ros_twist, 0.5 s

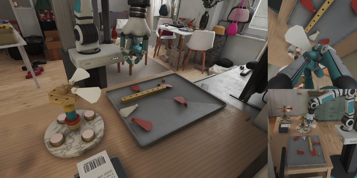R 529 29 218, 10 -15 -98, 94 -31 15, 25, tips 0 29 98, 12 -4 146, 5 -15 115, -4 -17 114, -12 -3 146. Base. Camera 959 -258 431, -68 47 -56, 55 83 3

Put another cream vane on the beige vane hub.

twist: {linear: {x: 0.009, y: -0.210, z: 0.056}, angular: {x: -0.02, y: 0.13, z: 0.69}}
gripper: {position: 0.031}
thumb: {thumb_x: 0.000, thumb_y: 0.000, thumb_z: 0.000}
index: {index_x: 0.000, index_y: 0.000, index_z: 0.000}
middle: {middle_x: 0.000, middle_y: 0.000, middle_z: 0.000}
ring: {ring_x: 0.000, ring_y: 0.000, ring_z: 0.000}
little: {little_x: 0.000, little_y: 0.000, little_z: 0.000}
cmd_vel: {linear: {x: 0.000, y: 0.000}, angular: {z: 0.000}}
